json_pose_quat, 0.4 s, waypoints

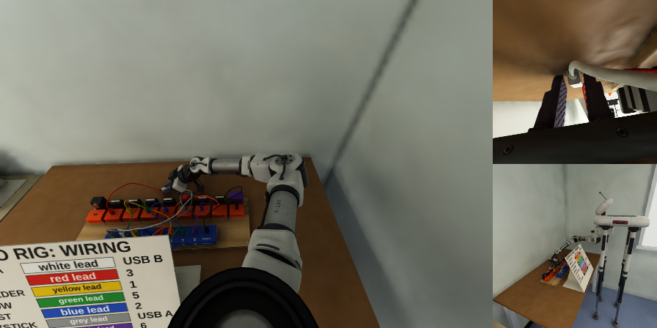R 755 324 816, 2 78 -63, -100 2 0, 21. Base. Camera 250 -3 1482, 69 -3 -72, -4 -100 0
{"arm": {"position": [0.755, 0.324, 0.816], "rotation": [0.309, -0.632, 0.645, 0.299], "gripper": 0.021}, "base": [0.000, 0.000, 0.000]}

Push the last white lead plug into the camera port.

{"arm": {"rotation": [0.306, -0.631, 0.646, 0.302], "gripper": 0.000}}
